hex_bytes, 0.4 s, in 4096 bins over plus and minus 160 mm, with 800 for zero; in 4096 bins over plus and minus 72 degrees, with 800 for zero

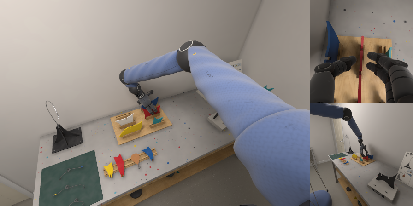R -21 816 800, 41 89 18, 42 -1 -91, 27, tips 0 -25 177, 15 25 178, -15 25 178. Base. Head -15 43. Camera 921, 0 69 73, 100 0 0

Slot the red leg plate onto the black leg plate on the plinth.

7A57FF8CB7FD7FC800E9F8008518008007C38008007C3800800800800800800
